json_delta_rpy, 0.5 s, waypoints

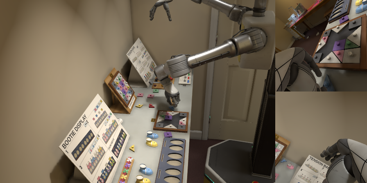R 625 -12 518, 5 0 -100, 100 0 5, 104, tips 9 -10 133, 25 112 135, 7 113 135, -11 113 131. L 492 231 27, -11 -5 -99, 77 -64 -6, 14, tips 16 -30 122, 18 -72 123, 7 -47 80, -11 -44 71. Camera 194 1583 880, 32 -82 -47, -94 -33 -6

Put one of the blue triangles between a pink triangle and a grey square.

{"right": {"position": {"x": -0.2, "y": 0.8, "z": 0.1}}, "left": {"position": {"x": -0.6, "y": 1.6, "z": -2.5}, "grip": 0.12, "thumb": {"thumb_x": 0.1, "thumb_y": -1.5, "thumb_z": 0.0}, "index": {"index_x": 0.0, "index_y": 1.6, "index_z": 0.0}, "middle": {"middle_x": -0.3, "middle_y": -0.3, "middle_z": -0.1}, "ring": {"ring_x": 0.0, "ring_y": 0.0, "ring_z": 0.1}}}
